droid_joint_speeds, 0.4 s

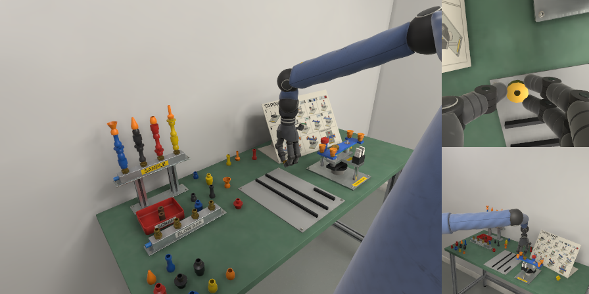R joints 99 39 -119 83 -67 10 -46, 872 -349 915, 0 0 -100, -100 0 0, 20, tips 0 -22 176, 15 20 178, -15 21 178. Torso joints 771. Base. Camera 40 272 1495, 84 -32 -44, -39 -92 -7

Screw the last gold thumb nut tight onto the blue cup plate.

[0.24, 0.21, 0.03, 0.16, -0.22, 0.08, -0.10, 0.97, 0.000, 0.004, 0.000, 0.000, -0.004, -0.002, 0.000, -0.003, 0.000, 0.000, 0.000, 0.000, 0.000]
